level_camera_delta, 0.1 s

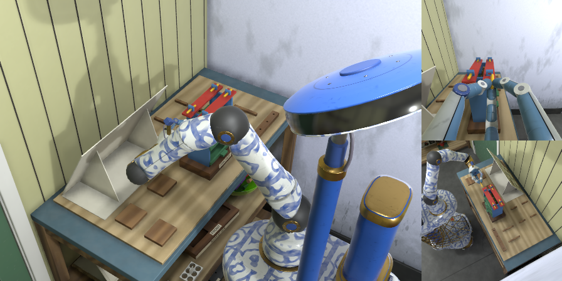R -54 1004 1196, 56 2 83, 71 51 -49, 2, tips 0 -9 146, 9 5 146, -8 4 146. Base. Camera 1290, 0 67 75, 100 0 0

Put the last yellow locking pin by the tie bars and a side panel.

R502508511500499499498t500507496i490494494m510495494
